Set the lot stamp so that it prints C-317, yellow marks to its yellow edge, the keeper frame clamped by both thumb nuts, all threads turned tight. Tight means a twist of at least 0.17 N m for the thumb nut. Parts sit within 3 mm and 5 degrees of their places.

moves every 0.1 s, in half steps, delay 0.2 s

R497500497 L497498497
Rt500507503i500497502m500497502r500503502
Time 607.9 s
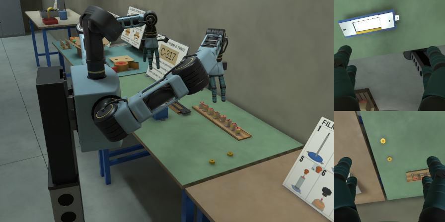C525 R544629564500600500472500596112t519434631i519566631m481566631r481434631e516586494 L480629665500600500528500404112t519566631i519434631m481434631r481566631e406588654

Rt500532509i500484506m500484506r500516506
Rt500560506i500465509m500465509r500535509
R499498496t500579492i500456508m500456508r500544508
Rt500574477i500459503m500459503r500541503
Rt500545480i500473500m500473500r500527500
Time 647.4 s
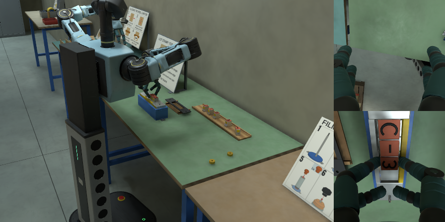C525 R478683693500600500411500455022t519481631i519519631m481513605r481487605e527604639 L423629780500600500563500422112t519566631i519434631m481434631r481566631e358588741

Rt500493500
Rt500503501i500499500
Rt500507501
Rt500506500i500497500
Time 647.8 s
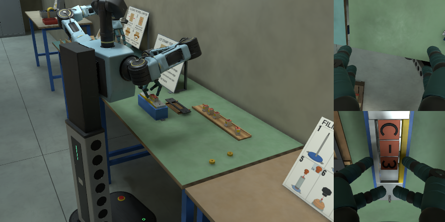C525 R478683693500600500411500455043t519468631i519527631m481513605r481487605e527604639 L423629780500600500563500422112t519566631i519434631m481434631r481566631e358588741

Rt500504500
hold
hold
R499484498
R501468498e498482494
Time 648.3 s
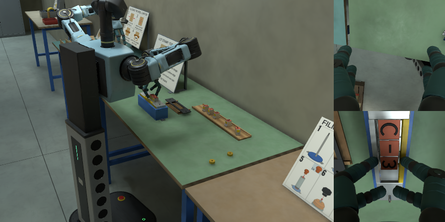C525 R478683693500600500411500455032t519476631i519524631m481513605r481487605e527604639 L423629780500600500563500422112t519566631i519434631m481434631r481566631e358588741

R510450491500504500500e502472483
R522442483500512500500
R549452468500526500500
R580470451500540500500
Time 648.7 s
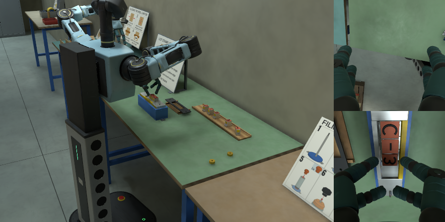C525 R479678693500600500410500456032t519476631i519524631m481513605r481487605e527602638 L423629780500600500563500422112t519566631i519434631m481434631r481566631e358588741

R615486429500558500500e545492384
R641494411500572500500e545500357
R659498400500580500500e538506338
R665500392498584501500e524516333
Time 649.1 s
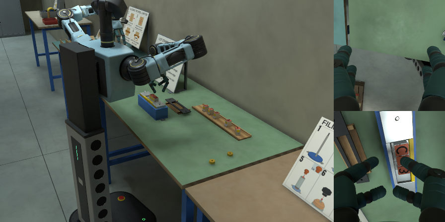C525 R491673686500600501403500476032t519476631i519524631m481513605r481487605e532599626 L423629780500600500563500422112t519566631i519434631m481434631r481566631e358588741

R667500390498586501500e510524335
R668500387498586499500e497530345
R669500385498586499500e486534359
R669502383498586499500e477536373
